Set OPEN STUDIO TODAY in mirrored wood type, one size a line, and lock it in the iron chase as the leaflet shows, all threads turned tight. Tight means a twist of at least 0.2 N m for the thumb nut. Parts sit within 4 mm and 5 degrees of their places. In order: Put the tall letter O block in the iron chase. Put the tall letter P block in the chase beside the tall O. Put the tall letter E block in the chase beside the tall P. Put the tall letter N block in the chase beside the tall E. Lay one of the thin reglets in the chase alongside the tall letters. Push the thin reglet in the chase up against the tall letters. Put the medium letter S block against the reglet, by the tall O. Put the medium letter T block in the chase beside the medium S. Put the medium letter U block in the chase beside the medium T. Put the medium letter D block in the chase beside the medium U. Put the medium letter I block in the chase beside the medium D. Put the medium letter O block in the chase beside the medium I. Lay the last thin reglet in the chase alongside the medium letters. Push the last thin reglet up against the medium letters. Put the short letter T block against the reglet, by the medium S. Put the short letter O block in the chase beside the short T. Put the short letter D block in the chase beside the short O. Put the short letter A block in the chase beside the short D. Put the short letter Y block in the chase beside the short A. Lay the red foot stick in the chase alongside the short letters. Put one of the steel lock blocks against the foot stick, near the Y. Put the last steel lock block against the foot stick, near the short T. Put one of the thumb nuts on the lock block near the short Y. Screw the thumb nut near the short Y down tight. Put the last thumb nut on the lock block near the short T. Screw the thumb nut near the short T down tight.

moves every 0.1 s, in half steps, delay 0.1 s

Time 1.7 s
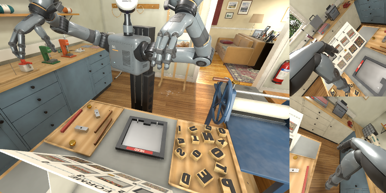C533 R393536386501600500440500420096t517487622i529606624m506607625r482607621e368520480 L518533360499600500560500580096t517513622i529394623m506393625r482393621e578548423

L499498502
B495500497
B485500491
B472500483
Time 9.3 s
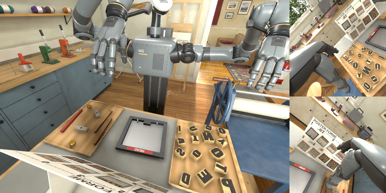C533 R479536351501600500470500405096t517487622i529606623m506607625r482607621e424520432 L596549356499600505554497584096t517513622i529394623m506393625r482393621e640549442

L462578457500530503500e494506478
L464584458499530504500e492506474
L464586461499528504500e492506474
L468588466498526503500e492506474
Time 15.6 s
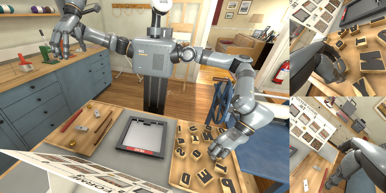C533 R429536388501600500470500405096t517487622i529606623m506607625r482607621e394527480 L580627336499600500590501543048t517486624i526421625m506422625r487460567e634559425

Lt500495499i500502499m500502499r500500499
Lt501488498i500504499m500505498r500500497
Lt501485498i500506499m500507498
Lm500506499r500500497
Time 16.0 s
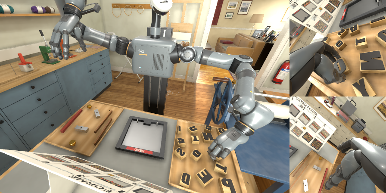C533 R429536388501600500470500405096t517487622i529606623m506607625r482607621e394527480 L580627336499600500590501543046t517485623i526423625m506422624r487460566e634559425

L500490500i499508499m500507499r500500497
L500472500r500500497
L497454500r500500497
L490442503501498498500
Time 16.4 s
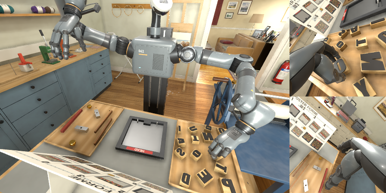C533 R429536388501600500470500405096t517487622i529606623m506607625r482607621e394527480 L580624336499600500590501543045t517485623i526423625m506423624r487460562e634557425

L475446504504494495500r500499497
L455460507505488489500
L430480511509482484500
L406490513511476481500i500507499r500499499
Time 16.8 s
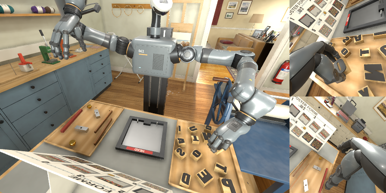C533 R429536388501600500470500405096t517487622i529606623m506607625r482607621e394527480 L575614337503600503588496547045t517485623i526423625m506423624r487459558e634552425

L389494515513474482500
L385494515511472485500
L383496518508470489500r500499499
L383498518505468494500
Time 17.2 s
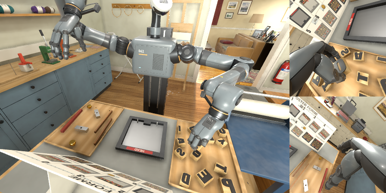C533 R429536388501600500470500405096t517487622i529606623m506607625r482607621e394527480 L554612341514598514577480561045t517485623i526423625m506423624r487458557e627560414

L381498520501468498500
L384500519500470500500e434534449
L386500520499470502500e431526452
L386500520496470502500e424526454
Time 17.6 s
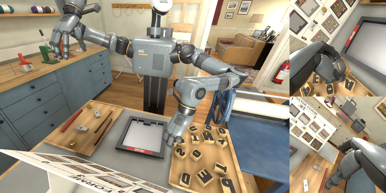C533 R429536388501600500470500405096t517487622i529606623m506607625r482607621e394527480 L528612345514597520560475576045t517485623i526423625m506423624r486457557e614569401

L386502520492470504500e420534461
L387502521488470506500e416534468
L391502524483472510500e416532476
L395502522478472509500e417528481
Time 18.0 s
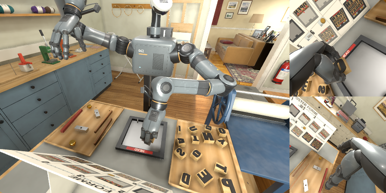C533 R428536388501600500470500405096t517487622i529606623m506607625r482607621e394527480 L503612349508598518542481589045t517485623i526423625m506423624r486457557e596575392

L410510521478476509500e425522487
L431520516481482506500
L457530511488488503500
L479536505493494502500
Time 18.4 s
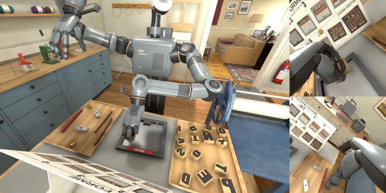C533 R428536388501600500470500405096t517487622i529606623m506607625r482607621e394527480 L484614352500600504526496597045t517485623i526423625m506423624r486457557e580580389

L494528501
L500512500
L500502500
hold
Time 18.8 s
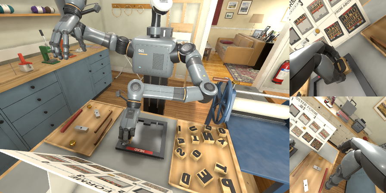C533 R429536388501600500470500405096t517487622i529606623m506607625r482607621e394527480 L481620353499600501523499597045t517485623i526423625m506423624r486457557e577583390

hold
L502506501
L502514501497500500500
L502522501
L502522501496500499500
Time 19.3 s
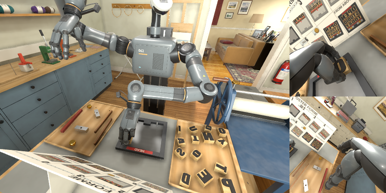C533 R429536388501600500470500405096t517487622i529606623m506607625r482607621e394527480 L481621353499600500523500597045t517485623i526423625m506423624r486457557e578584390

L500520500
L497516498497500500500
L498512499
hold
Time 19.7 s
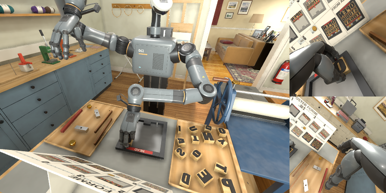C533 R428536388501600500470500405096t517487622i529606623m506607625r482607621e394527480 L481626353499600498523502597045t517485623i526423625m506423624r486457557e578586391

L499502502
hold
hold
Le502484491
Le503462482
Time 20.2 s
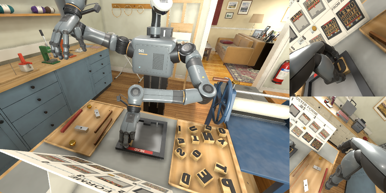C533 R429536388501600500470500404096t517487622i529606623m506607625r482607621e394527480 L481626353499600497523503597045t517485623i526423625m506423624r486457557e578586391

Le504450478
Le501452481
hold
hold
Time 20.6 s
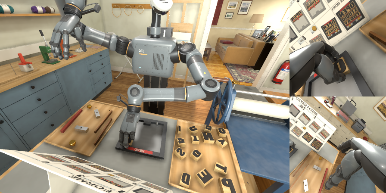C533 R429536388501600500470500404096t517487622i529606623m506607625r482607621e394527480 L481626353499600497523503597045t517485623i526423624m506423624r486457557e579577387

hold
Lt502489499i500505500m500506499
Lt501496500i500502500m500502500
L498500499t500501500i500499500m500499500
L498500499t500501500i500499500m500499500
Lt500501500i500498500m500498500
Lt500502500i500497500m500497500
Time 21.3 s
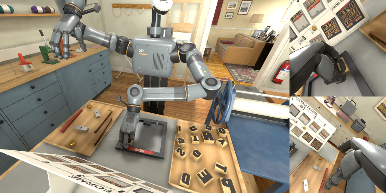C533 R429536388501600500470500405096t517487622i529606623m506607625r482607621e394527480 L481626353499600498523502597048t516487623i526423625m506422625r486457557e578576387

Lt500503500i500496500m500496500
Li500496500m500496500
Lt500501500i500496500m500497500
Li500499500
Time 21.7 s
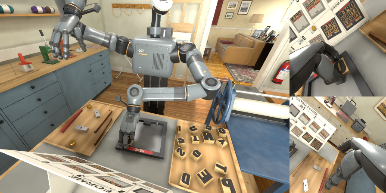C533 R428536388501600500470500405096t517487622i529606623m506607625r482607621e394527480 L480626353499600498523502597054t516490624i527419625m506418624r486457557e578576387

L500498500
L500486500i500501500
L503470500r500501502
L511458495500494500500r500501505
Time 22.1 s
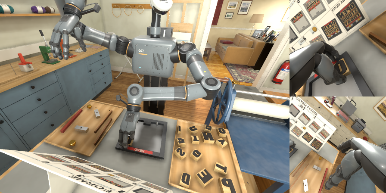C533 R428536388501600500470500405096t517487622i529606623m506607625r482607621e394527480 L480624353499600498523502597056t516490623i527418625m506417624r486457557e578576387

L523456489500488500500m500501500r500502506e512476494
L541466478500480500500r500502506
L558484468500472500500r500501505
L578498461503462500500
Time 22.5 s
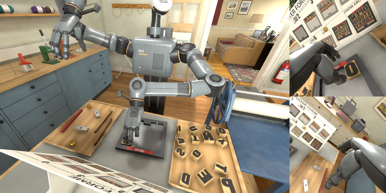C533 R428536388501600500470500405096t517487622i529606623m506607625r482607621e394527480 L487616349499600498512502599056t516490623i527418625m506418624r487460564e581572386

L596500451503454500500r500500502
L603500447500450500500e542492511
L603500447500450500500e536488509
L603500447501450498500e533492509
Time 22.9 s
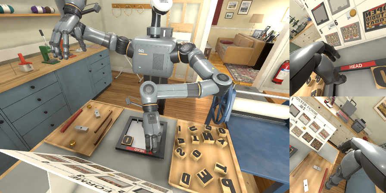C533 R429536388501600500470500404096t517487622i529606623m506607625r482607621e394527480 L507616339500600499478501597055t516490623i527418625m506418624r487460566e590571388

L605500445501448498500e530494510
L603498444500448500500
L605500445500450500500
L603500447501450498500
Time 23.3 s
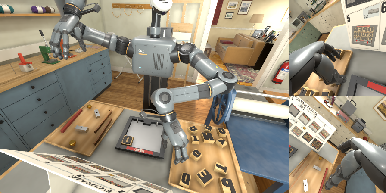C533 R428536388501600500470500405096t517487622i529606623m506607625r482607621e394527480 L530616327500600500443500582055t516490623i527418625m506418624r487460566e597570391

L603500447501448498500e510490503
L603498447500450500500
L602498446500450500500
L601500447500450500500
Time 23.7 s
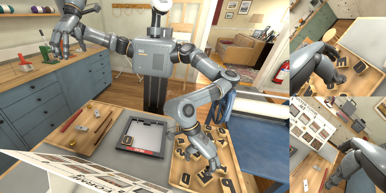C533 R428536388501600500470500405096t517487622i529606623m506607625r482607621e394527480 L552616316499600501417499555055t516490623i527418625m506418624r487460566e599569391

L596500451500454500500
L580506459498462499500
L560514469498470499500
L536524482498482499500
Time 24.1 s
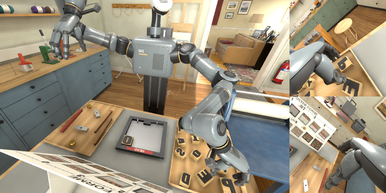C533 R429536388501600500470500405096t517487622i529606623m506607625r482607621e394527480 L571617306499600501403499526055t516490623i527418625m506418624r487460566e596569390

L517530490498492499500
L505522496e496502499
L503508500
hold
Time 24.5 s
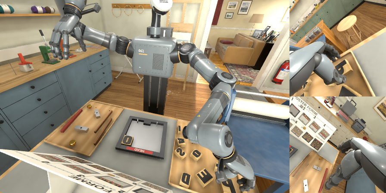C533 R429536388501600500470500405096t517487622i529606623m506607625r482607621e394527480 L575622304499600500402499520055t516490623i527418625m506418624r487460566e594570389

hold
L499506502500498500500t500497500i500502500m500502500
L500514503t501496500
L500520503t501492500i500504500m500504500r500500498
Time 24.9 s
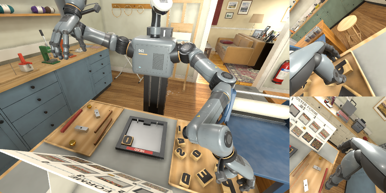C533 R429536388501600500470500405096t517487622i529606623m506607625r482607621e394527480 L575623304499600500402499519053t516488624i527419625m506419625r487460566e594570389

L499522502t500498500i500501500m500501500r500500501
L500514500t500501500r500500501
L500506500
hold
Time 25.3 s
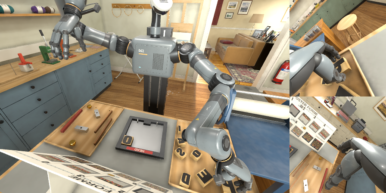C533 R429536388501600500470500405096t517487622i529606623m506607625r482607621e394527480 L575627304499600500402499519048t517485624i527420625m506420625r487460567e593572390

hold
Lt500497500i500503500m500503500
Lt500495500i500505500m500505500
Lm500505500
Lt500496500i500505500m500505500
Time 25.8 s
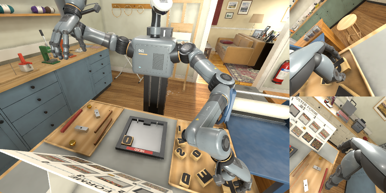C533 R429536388501600500470500405096t517487622i529606623m506607625r482607621e394527480 L575627304499600500402499519043t517483624i526424625m506424625r487460567e593572390

Lt500501500i500505500m500505500
Lt500498500i500501500m500501500
Lt500492499i500501499m500502499r500500498
Lt501486498i500503499m500503498r500500497
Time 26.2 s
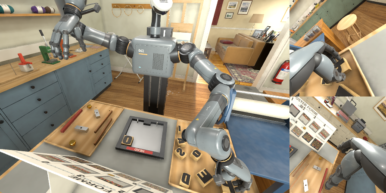C533 R429536388501600500470500405096t517487622i529606623m506607625r482607621e394527480 L575627304499600500402499519041t517484624i526426625m506426625r487460567e593572390

L500496500t501486498i500505499m500505498r500500497
L500482500t501487498i499507499m500507498r500500497
L499464502r500500497
L495446504500504500500r500500497
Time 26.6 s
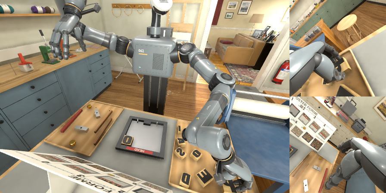C533 R429536388501600500470500405096t517487622i529606623m506607625r482607621e394527480 L575625304499600500402499519038t517481623i526426624m506426624r487460563e594571390

L491438506500512500500r500500497
L477452515500528500500
L461474523500546500500r500499497e544482518
L444490533502566501500e552484523
